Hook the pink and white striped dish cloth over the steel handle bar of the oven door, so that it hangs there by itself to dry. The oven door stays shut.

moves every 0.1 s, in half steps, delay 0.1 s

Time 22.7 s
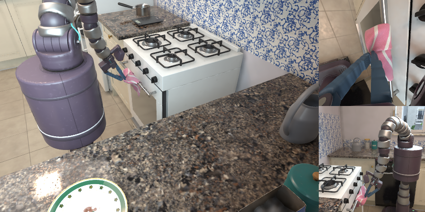C538 R434707584536590525581457540002e403577563

hold
hold
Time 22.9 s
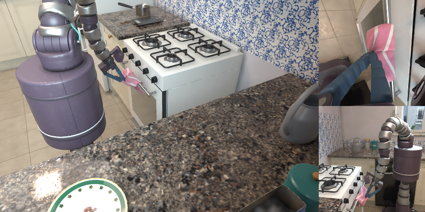C538 R434708583536590525581457540002e402578563

hold
hold
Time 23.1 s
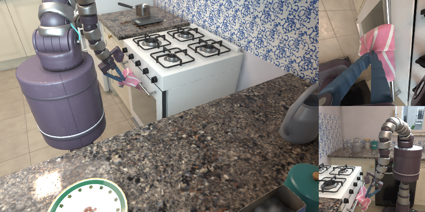C538 R434708584536590525581457540002e402578563

hold
hold
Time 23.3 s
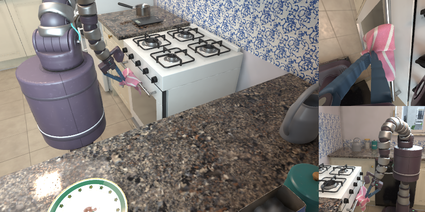C538 R434708584536590525581457540002e402578563

hold
hold
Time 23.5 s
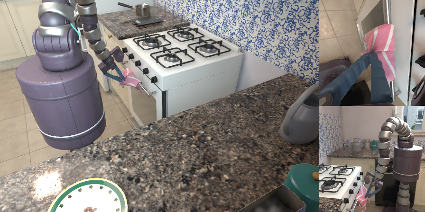C538 R434708584536590525581457540002e402578563

hold
hold
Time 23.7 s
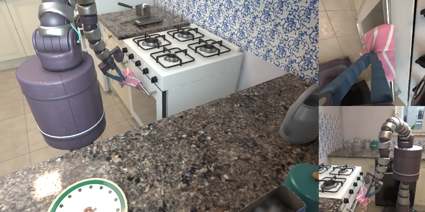C538 R434708584536590525581457540002e402578563

hold
hold
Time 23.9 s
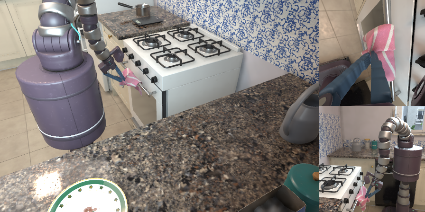C538 R434708584536590525581457540002e402578563

hold
hold
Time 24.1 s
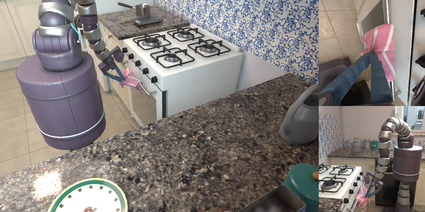C538 R434708584536590525581457540002e402578563

hold
hold
